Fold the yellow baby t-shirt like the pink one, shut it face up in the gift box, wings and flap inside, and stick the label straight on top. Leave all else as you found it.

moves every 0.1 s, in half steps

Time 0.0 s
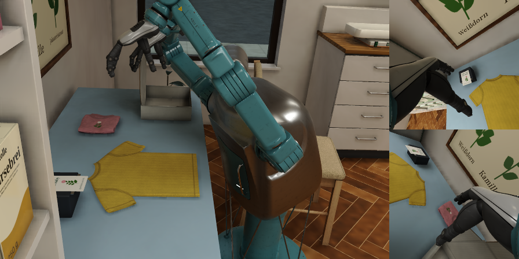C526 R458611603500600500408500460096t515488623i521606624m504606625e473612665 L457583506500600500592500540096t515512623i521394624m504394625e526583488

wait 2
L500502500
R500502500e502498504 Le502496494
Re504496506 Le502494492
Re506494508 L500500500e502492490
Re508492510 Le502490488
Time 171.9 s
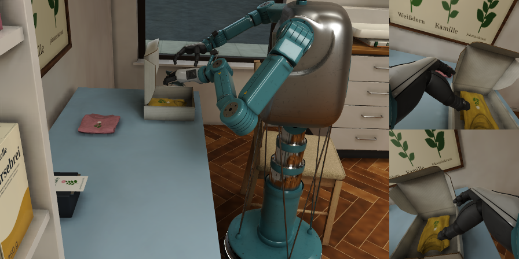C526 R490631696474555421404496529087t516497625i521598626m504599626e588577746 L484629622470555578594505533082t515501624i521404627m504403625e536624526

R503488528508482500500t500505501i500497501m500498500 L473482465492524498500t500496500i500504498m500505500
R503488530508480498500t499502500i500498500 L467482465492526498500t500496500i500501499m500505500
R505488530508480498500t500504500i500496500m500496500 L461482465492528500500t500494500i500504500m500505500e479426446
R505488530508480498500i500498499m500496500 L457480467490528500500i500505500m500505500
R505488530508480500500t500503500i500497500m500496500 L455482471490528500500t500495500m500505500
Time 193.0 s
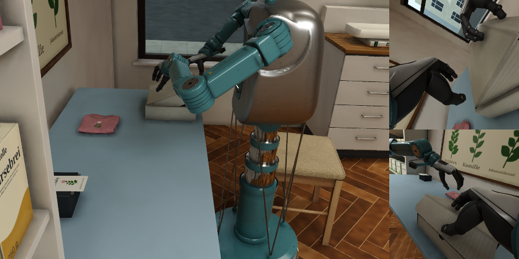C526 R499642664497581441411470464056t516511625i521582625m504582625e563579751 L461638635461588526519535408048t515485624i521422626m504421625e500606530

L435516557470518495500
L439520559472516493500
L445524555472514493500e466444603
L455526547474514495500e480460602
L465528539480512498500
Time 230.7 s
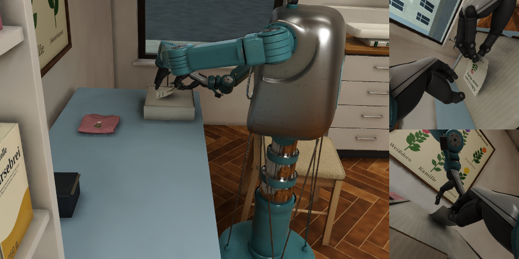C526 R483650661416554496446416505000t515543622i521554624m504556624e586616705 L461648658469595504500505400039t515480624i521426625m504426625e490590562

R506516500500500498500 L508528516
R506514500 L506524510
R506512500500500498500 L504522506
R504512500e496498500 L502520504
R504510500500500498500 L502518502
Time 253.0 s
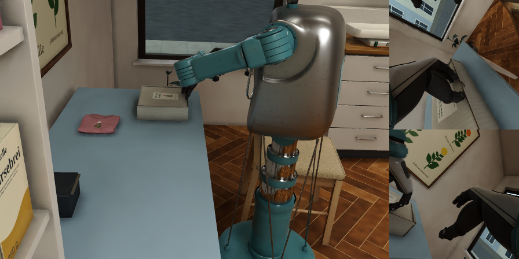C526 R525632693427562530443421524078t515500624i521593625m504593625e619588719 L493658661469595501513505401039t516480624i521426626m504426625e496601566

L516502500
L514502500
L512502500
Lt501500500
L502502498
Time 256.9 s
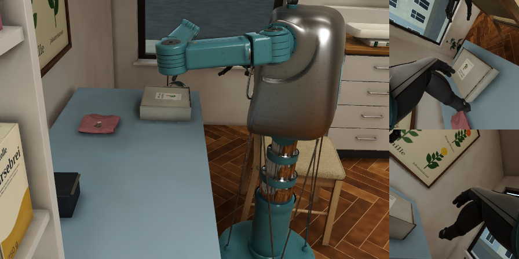C526 R525632693427562530443421524078t515500624i521593625m504593625e619588719 L481622620469595498501498400089t515505624i521401626m504401625e483578526

done
